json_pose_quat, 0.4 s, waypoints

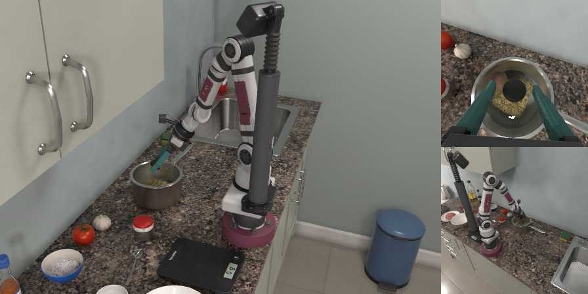R 349 -64 141, 57 15 -81, 25 -97 0, 66. Camera -249 1157 949, 26 -84 -48, -95 -32 4
{"arm": {"position": [0.349, -0.064, 0.141], "rotation": [0.041, -0.944, -0.118, -0.306], "gripper": 0.066}}

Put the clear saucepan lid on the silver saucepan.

{"arm": {"position": [0.347, -0.065, 0.161], "rotation": [0.041, -0.944, -0.118, -0.307]}}
